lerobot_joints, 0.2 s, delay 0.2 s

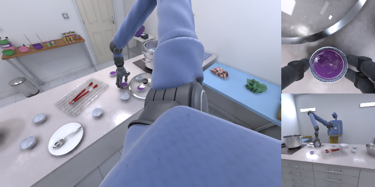R joints -32 127 -6 117 -39 10 38, 558 -600 38, 0 0 -100, -7 100 0, 65, tips 0 -45 177, 15 43 178, -15 42 178. Torso joints 750. Base. Head -62 48. Camera 92 -79 663, 31 -59 -75, -88 -47 0
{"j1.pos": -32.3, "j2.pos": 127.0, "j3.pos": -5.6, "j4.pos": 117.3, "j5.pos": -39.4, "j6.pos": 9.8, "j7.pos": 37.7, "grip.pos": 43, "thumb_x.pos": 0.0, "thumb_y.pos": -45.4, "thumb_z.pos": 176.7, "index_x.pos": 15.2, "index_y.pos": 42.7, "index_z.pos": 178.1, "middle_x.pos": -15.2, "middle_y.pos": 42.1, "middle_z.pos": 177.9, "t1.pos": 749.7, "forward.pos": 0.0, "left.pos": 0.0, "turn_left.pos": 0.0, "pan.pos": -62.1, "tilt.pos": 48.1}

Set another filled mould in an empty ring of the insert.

{"j1.pos": -25.0, "j2.pos": 129.2, "j3.pos": -7.9, "j4.pos": 118.8, "j5.pos": -41.7, "j6.pos": 14.3, "j7.pos": 37.9, "grip.pos": 33, "thumb_x.pos": 0.0, "thumb_y.pos": -36.9, "thumb_z.pos": 175.6, "index_x.pos": 15.2, "index_y.pos": 35.7, "index_z.pos": 177.1, "middle_x.pos": -15.2, "middle_y.pos": 36.1, "middle_z.pos": 176.9, "t1.pos": 751.4, "forward.pos": 0.0, "left.pos": 0.0, "turn_left.pos": 0.0, "pan.pos": -62.0, "tilt.pos": 48.1}
